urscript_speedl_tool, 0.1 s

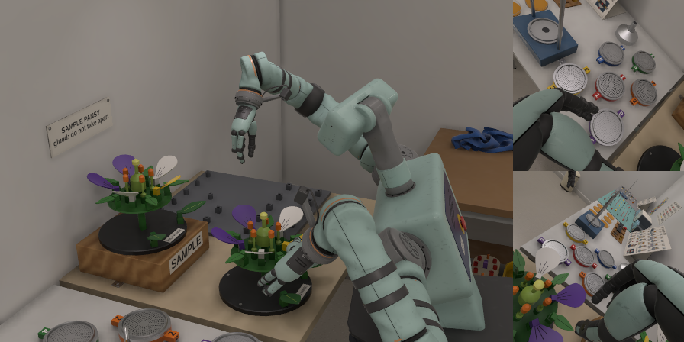R -41 606 1451, 6 100 -2, -50 1 -87, 15, tips 13 20 105, 13 58 105, 5 37 62. L 25 642 1040, -17 48 86, 64 -62 46, 81, tips 13 10 103, 18 -89 104, 3 -89 105. Base. Camera 1680, -1 41 91, 100 3 0

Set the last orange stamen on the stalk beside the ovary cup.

speedl(in_tool([-0.042, -0.015, 0.000, -0.01, -0.12, -0.55]), a=5) # right
rq_move(209) # right
set_thumb([0.000, 0.000, 0.000]) # right
set_index([0.000, 0.000, 0.000]) # right
set_middle([0.000, 0.000, 0.000]) # right
speedl(in_tool([0.000, 0.000, 0.000, 0.00, 0.00, 0.00]), a=5) # left
rq_move(0) # left
set_thumb([0.000, 0.000, 0.000]) # left
set_index([0.000, 0.000, 0.000]) # left
set_middle([0.000, 0.000, 0.000]) # left
set_base([0.000, 0.000, 0.00])
